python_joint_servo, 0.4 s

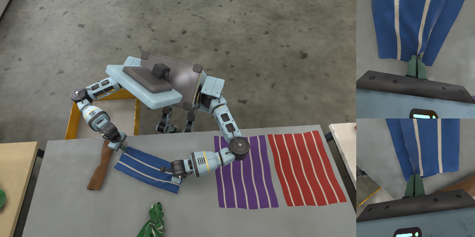R joints 120 50 -84 119 86 -80 -20, 486 -173 838, 14 20 -97, 99 -4 14, 2. L joints 132 43 -99 103 96 -84 -31, 525 205 830, -1 -3 -100, -100 0 1, 2. Torso joints 297. Base. Camera 707 327 2000, -41 -20 -89, -34 94 -5
right.servo_j([2.097, 0.878, -1.462, 2.079, 1.500, -1.403, -0.347])
right.gripper.move(0.002)
left.servo_j([2.297, 0.756, -1.726, 1.797, 1.673, -1.463, -0.542])
left.gripper.move(0.002)
torso.move(0.297)
base.move(0.000, 0.000, 0.000)

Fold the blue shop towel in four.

right.servo_j([2.072, 0.887, -1.474, 2.111, 1.492, -1.399, -0.326])
right.gripper.move(0.000)
left.servo_j([2.291, 0.758, -1.747, 1.853, 1.638, -1.469, -0.486])
left.gripper.move(0.000)
